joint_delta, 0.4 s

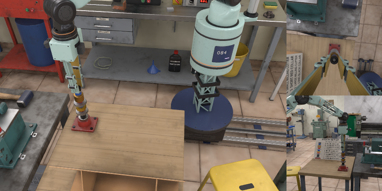R joints 60 53 64 0 63 -131, 524 -855 254, 0 0 -100, -94 33 0, 31. Torso joints 179. Base. Camera 1429 -724 994, -73 13 -68, 17 99 0

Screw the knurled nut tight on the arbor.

R500500500500500882469 B500500500
